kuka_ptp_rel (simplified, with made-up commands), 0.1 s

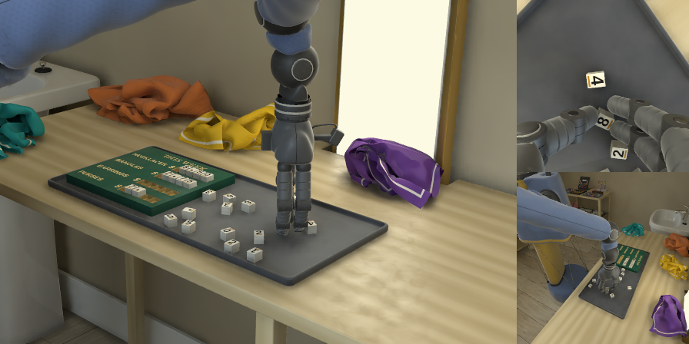R joints -11 116 -7 119 -62 13 -79, 519 -629 38, -1 0 -100, -93 -38 1, 11, tips 0 -17 177, 15 14 177, -15 19 178. Torso joints 577. Base. Camera -769 -947 629, 90 26 -36, 29 -96 2

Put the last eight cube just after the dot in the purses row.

PTP_REL {A1 0.10, A2 0.35, A3 0.52, A4 0.48, A5 -0.22, A6 0.35, A7 0.65}
GRIP(0.0)
